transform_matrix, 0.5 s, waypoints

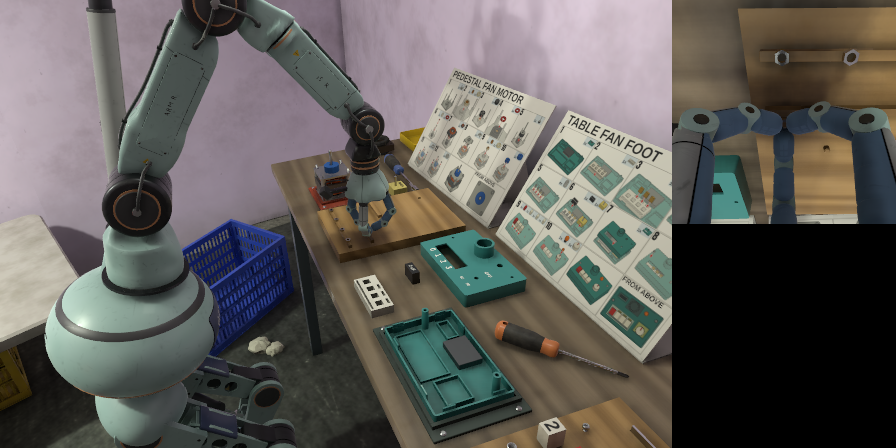R 408 -8 46, 0 0 -100, 53 85 0, 6, tips 0 -11 132, 10 5 133, -10 5 133. Base. Camera 107 -934 633, 20 84 -50, 95 -29 -9
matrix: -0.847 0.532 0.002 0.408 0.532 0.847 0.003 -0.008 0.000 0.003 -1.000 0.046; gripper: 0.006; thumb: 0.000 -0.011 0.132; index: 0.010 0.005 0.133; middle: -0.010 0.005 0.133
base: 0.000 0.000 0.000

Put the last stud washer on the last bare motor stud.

matrix: -0.847 0.531 0.000 0.396 0.531 0.847 0.003 0.058 0.001 0.002 -1.000 0.086; gripper: 0.000; thumb: 0.000 -0.009 0.131; index: 0.007 0.003 0.131; middle: -0.006 0.003 0.131
base: -0.001 0.001 0.000
